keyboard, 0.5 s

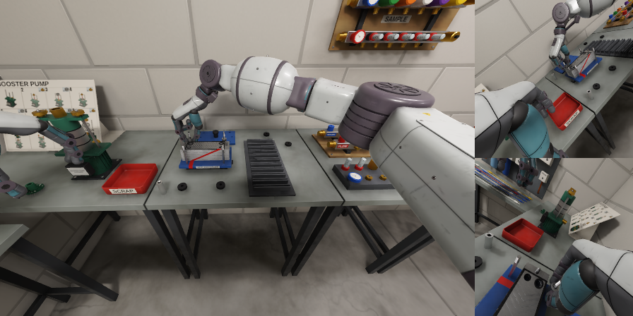R -189 322 548, -2 100 -1, -100 -2 1, 6, tips 22 38 153, 24 74 155, 9 56 79. L -411 231 254, 0 100 1, -27 1 -96, 83, tips 21 -6 153, 30 -110 154, 5 -110 155. Base. Head -1 37. Camera 1230, 0 61 79, 100 0 0

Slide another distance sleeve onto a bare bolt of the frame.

R> a15 r41 w19 e1 z9 thumb 0 -7 0 index -1 9 0 middle 0 -1 3
